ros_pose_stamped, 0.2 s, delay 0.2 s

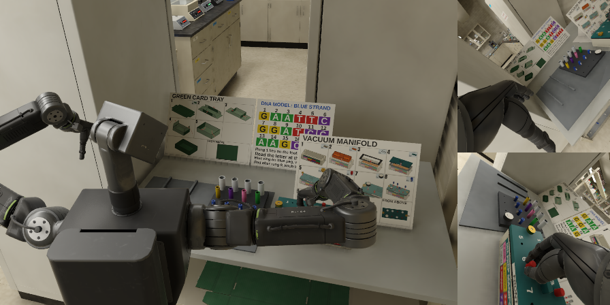R 414 -458 911, 2 3 -100, 83 56 3, 5, tips 13 30 104, 21 46 105, 5 48 105, -8 34 51, -16 31 48. L 399 205 1173, 0 0 -100, -91 42 0, 81, tips 13 10 103, 18 -89 104, 3 -90 105, -11 -90 102, -24 -88 86. Base. Camera -674 -291 1780, 86 6 -50, 5 -100 -4
right_pose: {position: {x: 0.4140, y: -0.4583, z: 0.9107}, orientation: {x: 0.470, y: 0.882, z: 0.016, w: 0.003}}
right_gripper: {position: 0.0048}
right_thumb: {thumb_x: 0.0131, thumb_y: 0.0297, thumb_z: 0.1041}
right_index: {index_x: 0.0205, index_y: 0.0459, index_z: 0.1053}
right_middle: {middle_x: 0.0048, middle_y: 0.0483, middle_z: 0.1049}
right_ring: {ring_x: -0.0078, ring_y: 0.0338, ring_z: 0.0507}
right_little: {little_x: -0.0163, little_y: 0.0309, little_z: 0.0477}
left_pose: {position: {x: 0.3991, y: 0.2053, z: 1.1735}, orientation: {x: -0.538, y: 0.843, z: 0.000, w: 0.001}}
left_gripper: {position: 0.0806}
left_thumb: {thumb_x: 0.0127, thumb_y: 0.0103, thumb_z: 0.1033}
left_index: {index_x: 0.0177, index_y: -0.0890, index_z: 0.1043}
left_middle: {middle_x: 0.0033, middle_y: -0.0895, middle_z: 0.1052}
left_ring: {ring_x: -0.0105, ring_y: -0.0901, ring_z: 0.1021}
left_little: {little_x: -0.0237, little_y: -0.0879, little_z: 0.0857}
base: {forward: 0.0000, left: 0.0000, turn_left: 0.000}

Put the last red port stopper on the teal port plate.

right_pose: {position: {x: 0.4141, y: -0.4584, z: 0.9072}, orientation: {x: 0.471, y: 0.882, z: 0.016, w: 0.003}}
right_gripper: {position: 0.0000}
right_thumb: {thumb_x: 0.0141, thumb_y: 0.0382, thumb_z: 0.1018}
right_index: {index_x: 0.0191, index_y: 0.0420, index_z: 0.1036}
right_middle: {middle_x: 0.0053, middle_y: 0.0438, middle_z: 0.1034}
right_ring: {ring_x: -0.0080, ring_y: 0.0338, ring_z: 0.0505}
right_little: {little_x: -0.0158, little_y: 0.0310, little_z: 0.0477}
left_pose: {position: {x: 0.3991, y: 0.2051, z: 1.1735}, orientation: {x: -0.538, y: 0.843, z: 0.001, w: 0.001}}
base: {forward: 0.0000, left: 0.0001, turn_left: 0.000}
